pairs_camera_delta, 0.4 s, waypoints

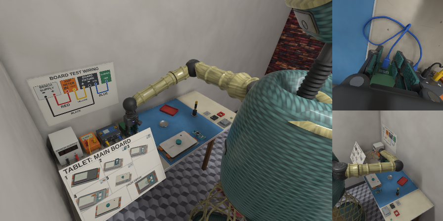R -231 146 1154, -8 78 61, -77 34 -54, 34. Base. Camera 853, 4 -81 -59

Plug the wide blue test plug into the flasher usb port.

position x=+3 y=-4 z=-6 rotation rx=+0.1 ry=+0.0 rz=+0.0 | base forward=+0 left=+0 turn_left=+0.0
